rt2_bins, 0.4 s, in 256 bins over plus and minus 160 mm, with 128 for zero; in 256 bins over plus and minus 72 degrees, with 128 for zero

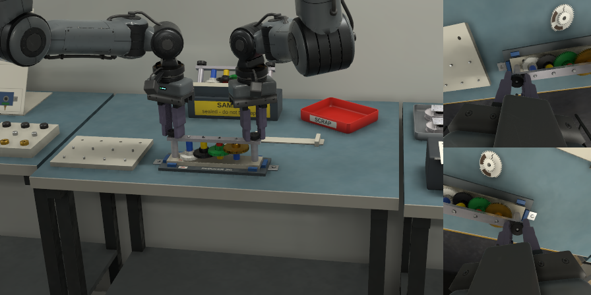R 354 -106 83, 1 0 -100, 45 -89 0, 23. L 353 77 83, 1 0 -100, -34 -94 0, 23. Base. Camera -1122 -388 693, 89 22 -39, 22 -98 -4

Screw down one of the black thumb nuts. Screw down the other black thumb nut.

0 128 127 128 128 129 40 217 128 128 128 128 128 40 216 128 128 128
